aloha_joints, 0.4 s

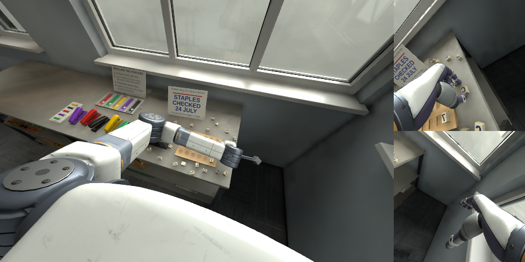R joints 16 141 -51 130 -38 8 157, 346 -471 304, 0 0 -100, 100 0 0, 96, tips 15 -12 123, 21 106 124, 4 106 125, -13 107 122, -28 104 102. L joints 56 17 -95 102 18 -88 99, 474 -8 34, 0 0 -100, -99 -14 0, 17, tips 15 -25 124, 15 -69 126, 7 -44 75, -10 -40 66, -21 -39 60. Torso joints 750. Base. Head 22 53. Camera 119 28 673, 56 23 -80, 38 -93 0
[0.973, 0.304, -1.664, 1.774, 0.308, -1.528, 1.735, 0.17, 0.015, -0.025, 0.124, 0.015, -0.069, 0.126, 0.007, -0.044, 0.075, -0.010, -0.040, 0.066, -0.021, -0.039, 0.060, 0.285, 2.463, -0.896, 2.274, -0.666, 0.148, 2.741, 1.00, 0.015, -0.012, 0.123, 0.021, 0.106, 0.124, 0.004, 0.106, 0.125, -0.013, 0.107, 0.122, -0.028, 0.104, 0.102, 0.750, 0.000, 0.000, 0.000, 0.386, 0.926]

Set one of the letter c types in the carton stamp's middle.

[0.964, 0.297, -1.687, 1.743, 0.293, -1.500, 1.752, 0.17, 0.015, -0.024, 0.124, 0.015, -0.068, 0.126, 0.007, -0.044, 0.075, -0.010, -0.040, 0.066, -0.021, -0.039, 0.059, 0.284, 2.462, -0.896, 2.275, -0.666, 0.147, 2.741, 1.00, 0.015, -0.012, 0.123, 0.021, 0.106, 0.124, 0.004, 0.106, 0.125, -0.013, 0.107, 0.122, -0.028, 0.104, 0.102, 0.751, 0.000, 0.000, 0.000, 0.386, 0.926]
